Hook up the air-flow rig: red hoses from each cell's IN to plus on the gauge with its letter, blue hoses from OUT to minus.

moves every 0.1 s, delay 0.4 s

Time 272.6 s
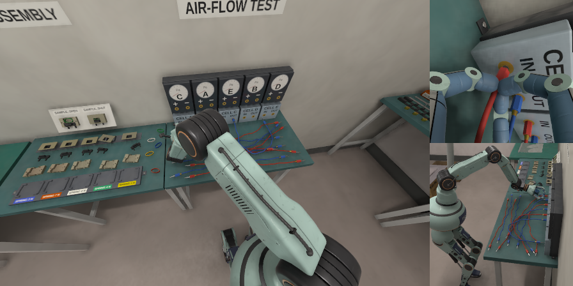C554 R449659401489534593574440531003t500488632i504502630m490505633e493566311 E490554

hold
Rt500513493i487492491m518490488
R499501513i486492490m518490487
R500501509t500514492i486492489m519490487
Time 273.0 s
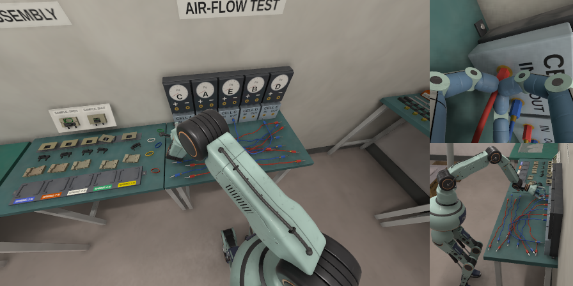C554 R448659402489535593573440531003t500488632i504502630m489506632e493567312 E490554

R500502506t500512493i487493491m517491488
R501502502t500510494i490494493m514492491
R502502499t500509496i492495495m512493493
R502502496t500507496i493496496m511494494
R502502495i494497496m509495494
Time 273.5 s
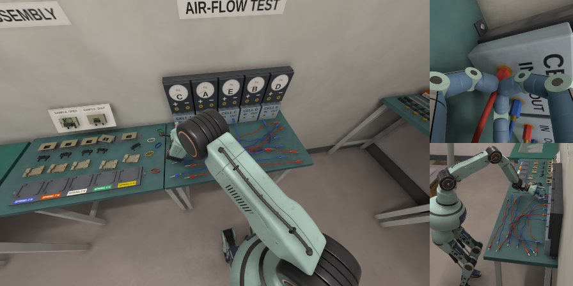C554 R449659401489534593574440531003t500488632i504502630m490506632e493567311 E490554

R502501496t500506496i494497496
R502501496t500504496i497499497m506497494
Rt500498498i505503499m498501497
R501501497t500492499i512508501m491504499
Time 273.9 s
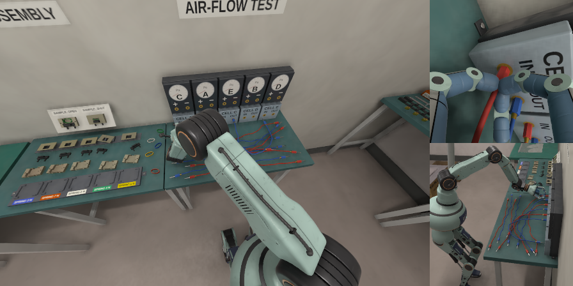C554 R449659400489534594574440530002t500488634i505502632m491505634e493566310 E490554

Rt500490500i514509502m489505500
Rt500491500
Rt500496500
Ri502501500
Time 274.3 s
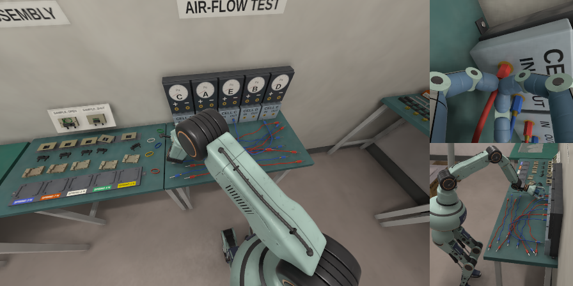C554 R449660399489534594574440530004t500487633i506503631m491506632e493566310 E490554

Rt500501500
hold
hold
R500499499
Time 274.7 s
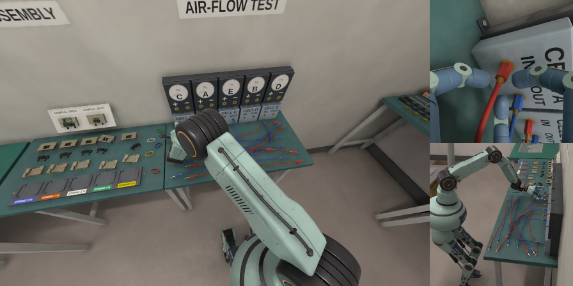C554 R449660398489534593574440530027t500478633i519511633m481511633e493566310 E490554

R500497497
R501490495
R501482493
R503474489499499500500
R505468483497497499500
R514472475494497496500
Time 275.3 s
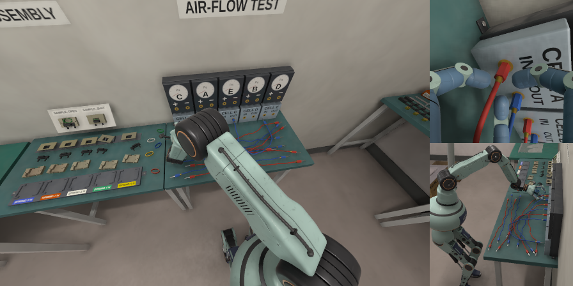C554 R449659398489534593574440530027t500479633i518511633m481511633e493565310 E490554

R526483467491498492500
R534492465488498491500
R539495466487498491500
R544497473487500491500
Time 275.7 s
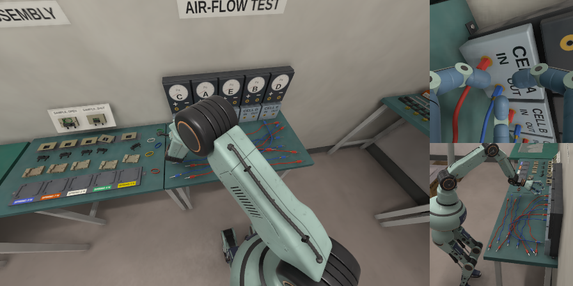C554 R451647391487537592572440534027t500479633i518511633m481511633e496554306 E490554

R548498481487501492500
R550499490487503493500
R552498496488504495500
R553499499489505496500
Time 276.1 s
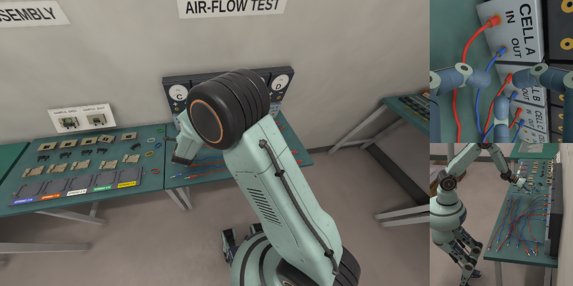C554 R466644376489553584563438547027t500479633i518511633m481511633e505537299 E490554

R554499502489506497500
R553500505489506499500
R554500506490506500500
R554500507490506501500
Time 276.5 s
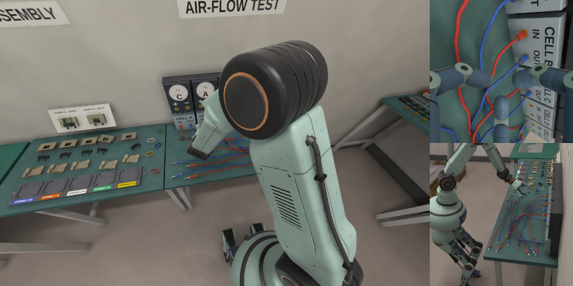C554 R488643372497567574559442555027t500479633i518511633m481511633e518526296 E490554

R553500508491506502500
R553500509492506503500
R553500510493506503500
R552500511495506504500
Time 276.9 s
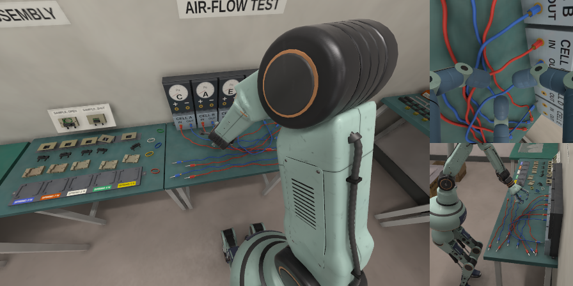C554 R511643374504578563563450559027t500479633i518511633m481511633e530521295 E490554

R551501513497506505500
R550501515498505505500
R550501518499504505500
R547501521501503505500
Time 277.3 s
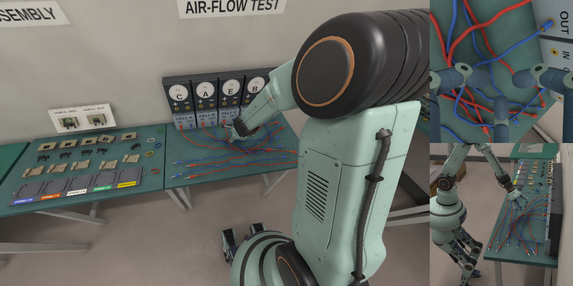C554 R534643378504584553571460558027t500479633i518511633m481511633e541519295 E490554

R545502525502503505500
R540501532504502505500
R534502539506500504500
R528505543507498503500
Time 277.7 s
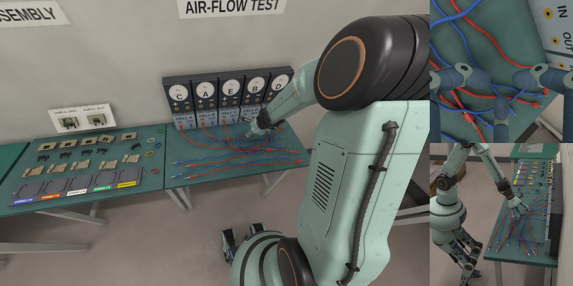C554 R556643385500586551577467554027t500479633i518511633m481511633e550520299 E490554

R523508545507497503500
R517515538506497503500
R510523528504497502500
R504525517501498501500
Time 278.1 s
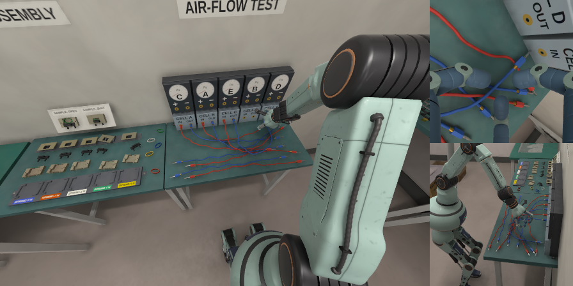C554 R572644400495582557580469551027t500479633i518511633m481511633e559527307 E490554

R500523509499499501500
R499515504
hold
hold
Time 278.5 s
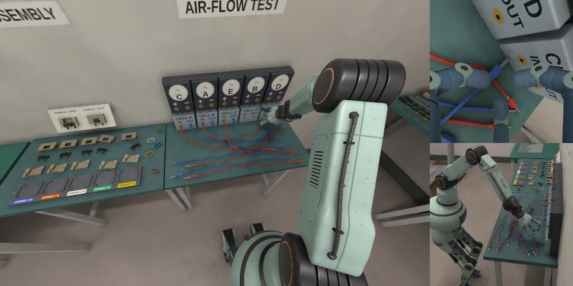C554 R579652414489578561579469553027t500479633i518511633m481511633e566539317 E490554

R503503504501499500500t500502500i498499500m502499500
R507507508502497500500t500502499i497498499m503499499
R508511509503496500500t500500499i499500500m501500500
R507512508502496500500t500502499i497498498m503498498
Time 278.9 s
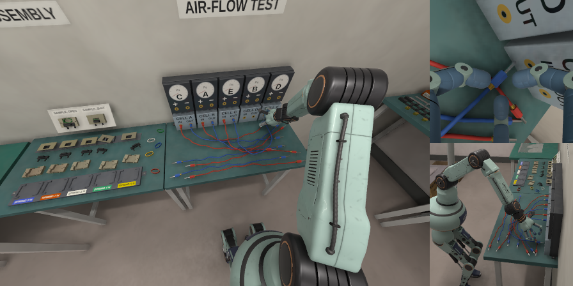C554 R579657415488579561579470554027t500479633i518511633m481511633e567545321 E490554

R505513505501497500500t500500501i500500501m500499500
R502512502500498500500
R500511501i501501501m499501501
R500510500t500505500i496497500m504498501
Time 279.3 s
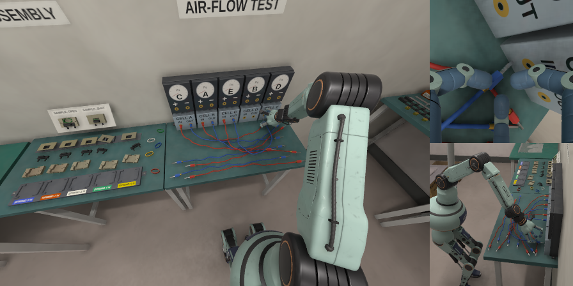C554 R581660418486577562577468556023t500480632i517510632m483510632e570548323 E490554

R500506500
R500504500t500505500i495497500
Rt500502500i495497500m501500500
R500502501t500500499i499500499m502499499
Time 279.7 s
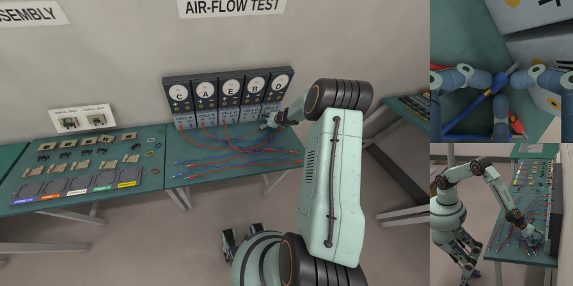C554 R582666420484577562575468558023t500480633i516510633m483509632e572553325 E490554

Rt500503498i497498498m505497497
Rt500504497i496498496m507496496
R500498501
R501495501i497498498m505496497
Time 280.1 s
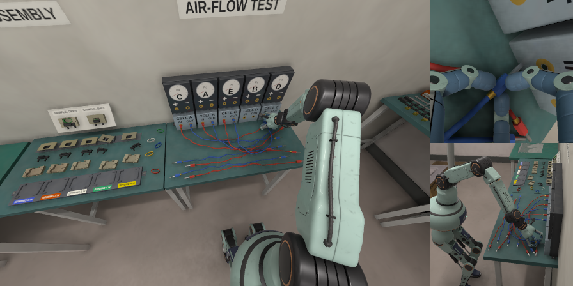C554 R582667420484577562575468558014t500484633i511506633m486509633e572554326 E490554

R500490500
R500488500
R500491500
hold
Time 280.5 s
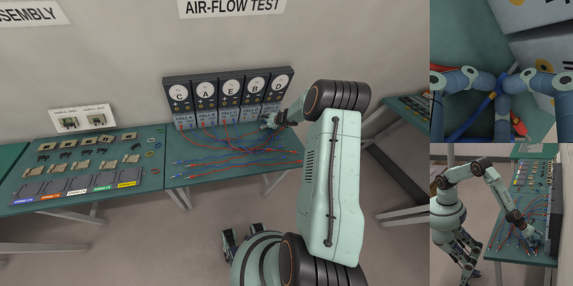C554 R582666420484577562575469558010t500485632i509505630m489508632e572554326 E490554

hold
hold
R501493493499501500500t500506497i496498498m506494495
R502485484498502500500t500508496i494497496m509493493
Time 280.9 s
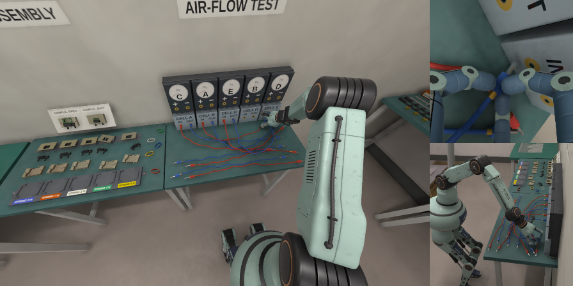C554 R582662420484577562575468558010t500485632i508504630m489508633e571552324 E490554

R502477476498504499500
R499472471498505498500i495498497m510493492
R493467466498505498500i497499500m509492492
R487465464497505497500t500507495i500500502m509491491
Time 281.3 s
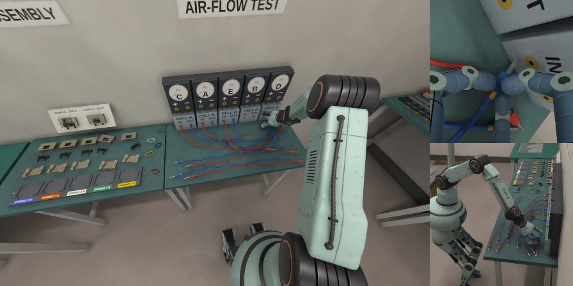C554 R582660417485577562576469558009t500485632i508504630m489508633e571550323 E490554

R482465464498505497500i502501504m508490492
R476466465498505496500i504502505
R469471467498504496500
R461476471499502496500t500507494i504502505m507489491
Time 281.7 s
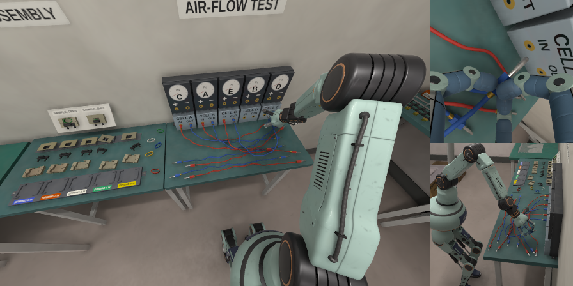C554 R581648405491579561579468553004t500486633i503502625m491510633e567536314 E490554

R456483476499500497500
R451487479499499497500
R449492482499498497500t500508494i504502506m507488490
R448495484499497497500t500506495i506504507m504489492
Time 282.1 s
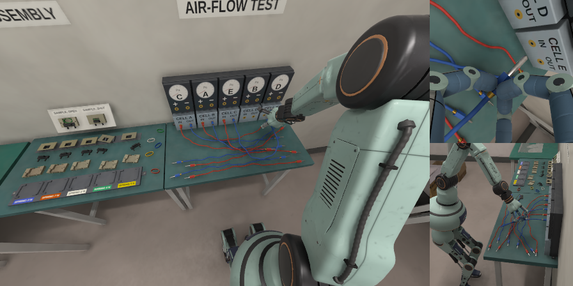C554 R570634390500581559580465548004t500486633i503502626m491510633e558520298 E490554

R448498486499497497500m504489493
R448499488499497497500
R448500489499497497500i503502504
R447500491499497497500
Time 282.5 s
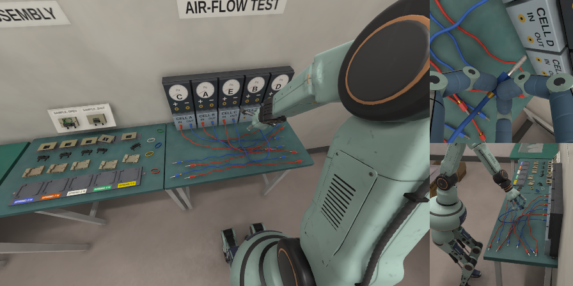C554 R549628382503581559578461550005t500486632i503502626m491509633e549514288 E490554

R448500492500497498500
R446500493501496498500i500499500m506492492
R446500494501496498500
R447500496501497499500
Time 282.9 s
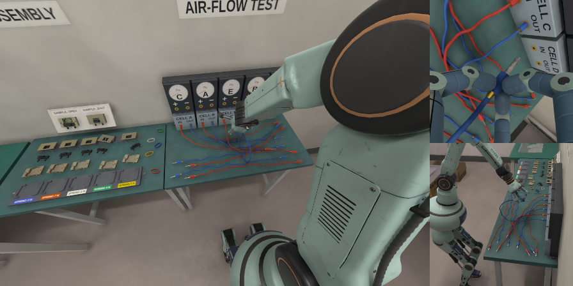C554 R526628377504581558573458553009t500485633i508505631m489508633e542513285 E490554

R447499498502497499500
R446498501503497500500
R447497508504498501500
R451497516504499502500i498499499
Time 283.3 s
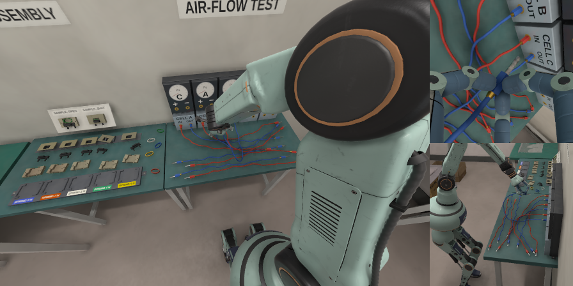C554 R503628374505581559569455556010t500485632i509505631m489508633e534515286 E490554

R456499525505499504500i498500500m506492494
R463500532505499505500i497499499
R475503536505501504500t500508495i497499499m507491493
R486506535504502503500t500508494i496498498m508490492
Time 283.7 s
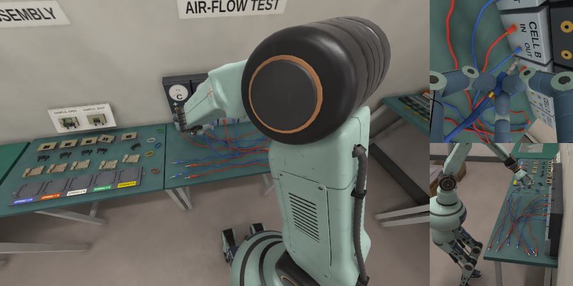C554 R480627376503578563568452556010t500485632i509505631m489508632e524519289 E490554

R493506531503502502500t500509494m509490491
R496505523503502502500i497498499
R499503513t500508495i500500502m507491493
Rt500506495i503501503m506492494
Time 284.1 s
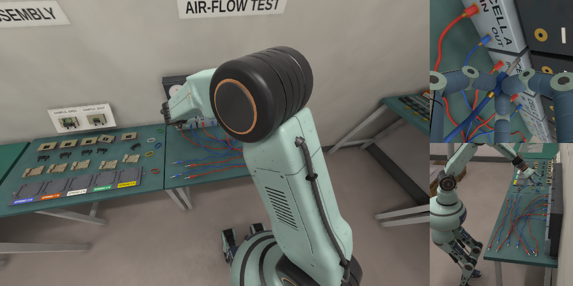C554 R466627389500574567570452553009t500485633i508505630m489508633e515528296 E490554

R501499501
R500499500t500507495
Ri501500502
hold
